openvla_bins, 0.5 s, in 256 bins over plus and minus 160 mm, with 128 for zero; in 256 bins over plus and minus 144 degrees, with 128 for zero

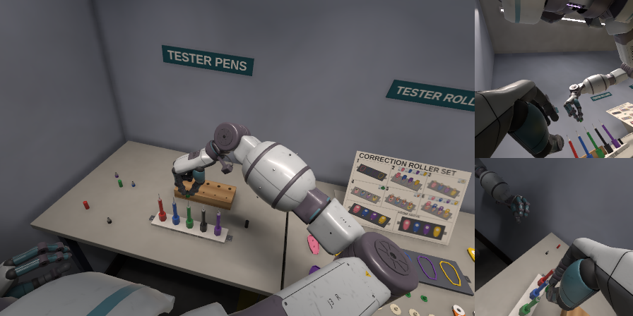R -165 107 760, -17 78 60, -98 -17 -5, 0, tips 21 44 153, 24 69 156, 9 56 79. L -470 280 616, 71 -12 69, -28 86 43, 30, tips 22 -33 154, 30 -83 155, 6 -84 154. Base. Camera 1598, 8 -80 -60

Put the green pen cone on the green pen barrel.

127 139 136 128 128 128 0 128 128 128 128 128 128 128 128 128 128 128 128 128 128 128 64 128 128 128 128 128 128 128 128 128 128 128 128
